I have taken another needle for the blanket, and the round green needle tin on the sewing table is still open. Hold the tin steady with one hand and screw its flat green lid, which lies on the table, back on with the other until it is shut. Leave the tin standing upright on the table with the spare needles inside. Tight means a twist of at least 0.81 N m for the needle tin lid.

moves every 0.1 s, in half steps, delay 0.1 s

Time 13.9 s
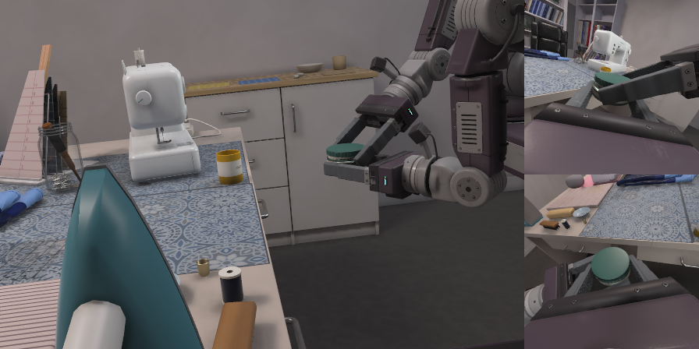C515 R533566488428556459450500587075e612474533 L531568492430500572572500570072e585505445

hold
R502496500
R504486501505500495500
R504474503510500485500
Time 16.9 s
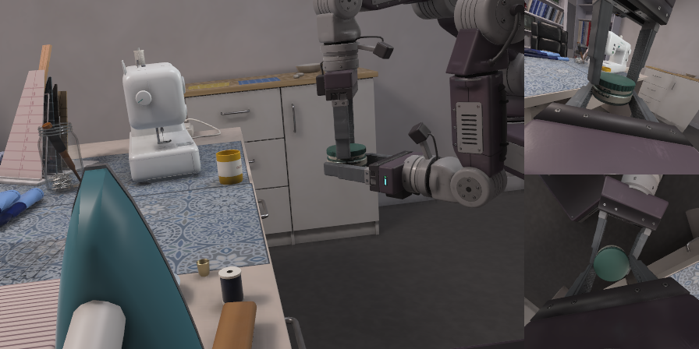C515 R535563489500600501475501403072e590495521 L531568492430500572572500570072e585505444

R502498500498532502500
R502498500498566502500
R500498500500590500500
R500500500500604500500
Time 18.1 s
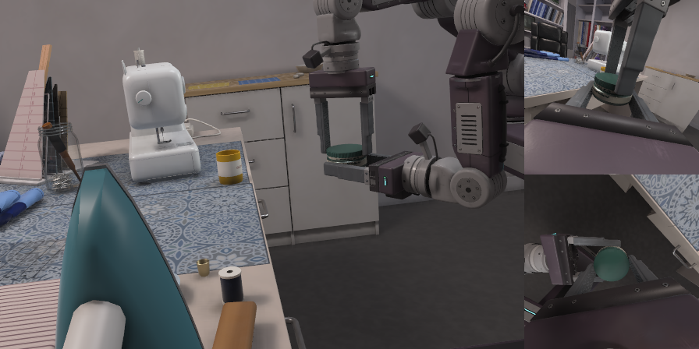C515 R535563489501600500420500560072e590495521 L531568492431500572572500569072e585505444

R500500500500612502500
R500500500500614502500
R500500500500614502500
R500498500500612502500 L504498503
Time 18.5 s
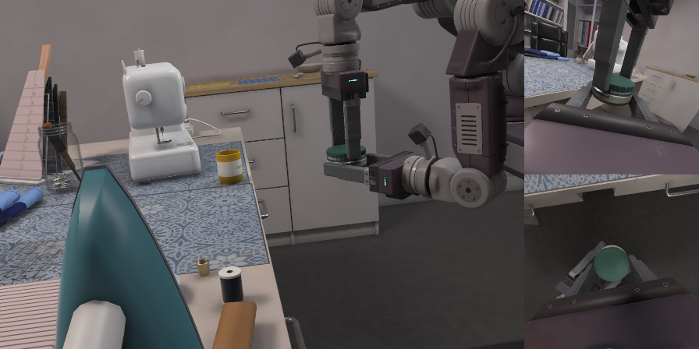C515 R535563489500600500491500600072e590495521 L531568492431500572572499569072e585505444

R502498500500612500500
R500500502500612500500
R500500502500614502500
R500500502500610502500
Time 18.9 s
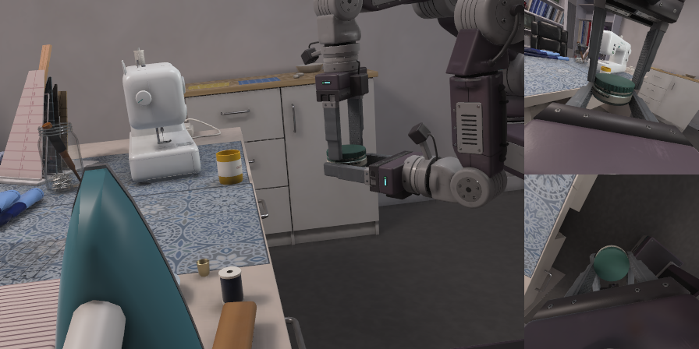C515 R535563489500600500568500574072e590495521 L531568492431500572572499569072e585505444

R502498500500592500500
R500498500500570500500
R500498500500554500500
R500498502500542500500
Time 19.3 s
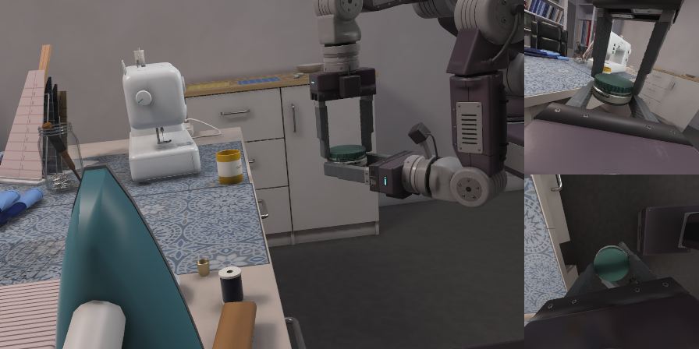C515 R535563489500600500598500520072e590495521 L531568492431500572572499569072e585505444

R502498502500536500500
R502500500500534502500
R500500500500532500500
R500498500500532500500
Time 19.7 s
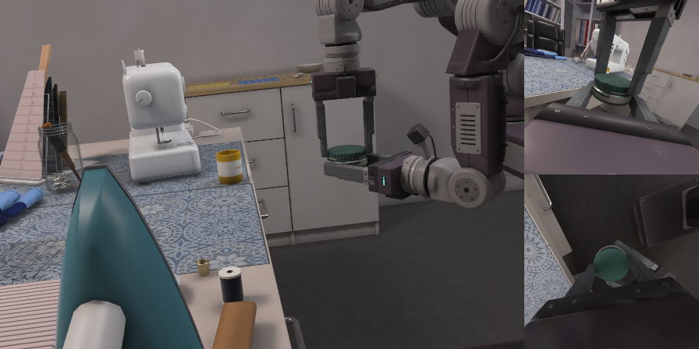C515 R535564489500600501600500495072e590494521 L532568492432500574574499568072e585505444

R500498500498528500500
R502498500500494500500 L502498500500500500500
hold
hold
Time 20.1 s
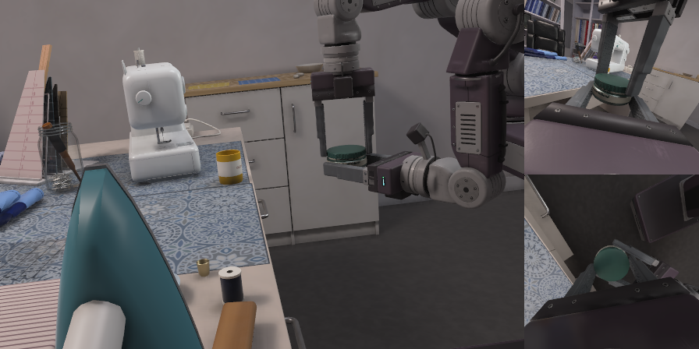C515 R534563489500600500600500491072e590495521 L531568492431500573573499569072e585505444

hold
hold
R502498502500496500520
hold
hold
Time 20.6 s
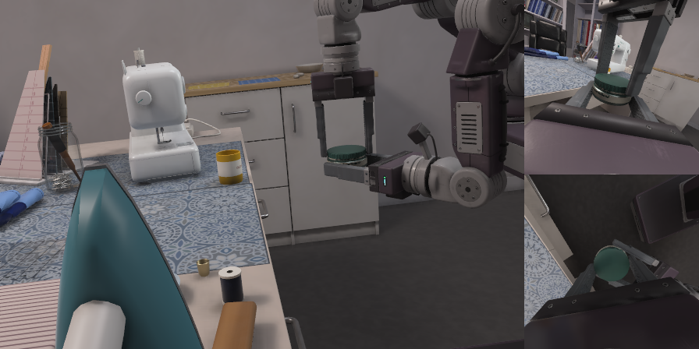C515 R535564489500600500600500491074e590495520 L531568492431500573573499569072e585505444

hold
R502498502500492500500
R502494502500474500500
R502490500500452500500
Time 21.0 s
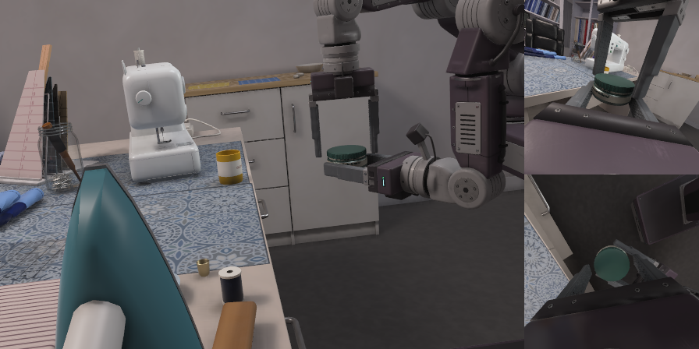C515 R535563489501600501600499497092e590495521 L532568492433500574574499567072e585505443

R502486500498432502500
R502484500497416506500
R502482502496410516500 L502498502
R502484502492410527500
